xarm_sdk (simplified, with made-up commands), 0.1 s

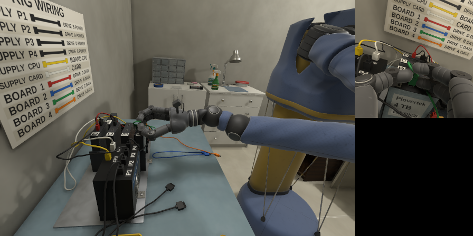R 285 -988 977, 0 -99 -15, -97 -4 25, 1, tips 0 -13 157, 15 6 159, -15 14 161. Base. Camera 787 -901 1231, -91 9 -41, 7 100 7
arm.set_servo_cartesian([284.7, -987.7, 977.1, 121.1, -72.7, -29.7])
arm.set_gripper_position(6)
arm.move_thumb(0.0, -13.5, 157.2)
arm.move_index(15.2, 6.2, 159.2)
arm.move_middle(-15.2, 14.0, 161.4)
base.move(0.0, 0.0, 0.0)

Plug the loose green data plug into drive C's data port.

arm.set_servo_cartesian([284.5, -988.7, 973.3, 120.9, -72.8, -28.1])
arm.set_gripper_position(0)
arm.move_thumb(0.0, -6.0, 153.5)
arm.move_index(15.2, 0.8, 156.2)
arm.move_middle(-15.2, 2.5, 155.3)
base.move(0.0, 0.1, 0.0)
